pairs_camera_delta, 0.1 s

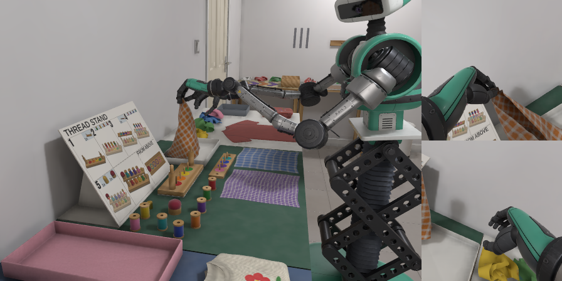R -42 -143 1556, -58 81 11, -81 -59 2, 39, tips 15 20 124, 21 74 126, 4 74 126, -13 75 122, -28 77 109. L -109 -158 1304, -63 61 48, 67 74 -7, 0, tips 17 -46 124, 22 -55 127, 4 -46 125, -13 -47 122, -27 -49 109. Base. Camera 496, 1 -95 -30

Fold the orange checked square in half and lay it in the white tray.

R: position x=+21 y=-1 z=+2 rotation rx=-3.3 ry=+0.3 rz=-2.6 grip=+4 thumb thumb_x=+0 thumb_y=-2 thumb_z=+0 index index_x=+0 index_y=+1 index_z=+0 middle middle_x=+0 middle_y=+1 middle_z=+0 ring ring_x=+0 ring_y=+1 ring_z=+0 little little_x=+0 little_y=+1 little_z=+0 | L: position x=+12 y=-27 z=-11 rotation rx=-0.6 ry=+1.2 rz=-0.5 thumb thumb_x=-1 thumb_y=-15 thumb_z=-6 index index_x=-1 index_y=+13 index_z=-5 middle middle_x=+1 middle_y=+4 middle_z=-3 little little_x=+0 little_y=+0 little_z=+0 | base forward=+0 left=+0 turn_left=+0.0
